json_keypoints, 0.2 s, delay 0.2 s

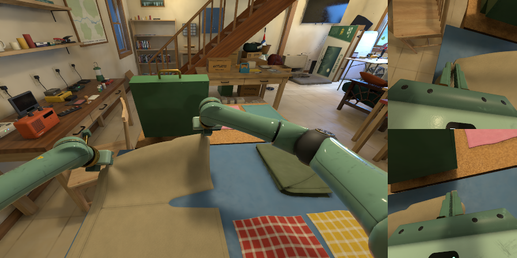R 663 -266 953, 59 -16 -79, -26 -96 -1, 3. L 686 152 887, 59 -17 -79, -27 -96 0, 10. Base. Head -20 34. Camera 146 -30 1339, 79 -28 -55, -34 -94 -1
{"right": {"points": [591.8, -246.9, 1047.6, 666.1, -254.3, 953.0, 660.0, -277.0, 952.8]}, "left": {"points": [615.6, 172.1, 982.1, 682.4, 137.5, 887.5, 690.4, 165.9, 887.4]}, "base": [0.0, 0.0, 0.000], "head": [-0.350, 0.601]}

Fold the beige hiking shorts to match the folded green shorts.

{"right": {"points": [549.3, -235.3, 1084.7, 627.4, -246.3, 993.7, 622.0, -265.6, 993.6]}, "left": {"points": [589.0, 180.2, 1004.1, 660.1, 147.2, 912.4, 667.0, 171.3, 912.5]}, "base": [0.1, -0.1, 0.000]}
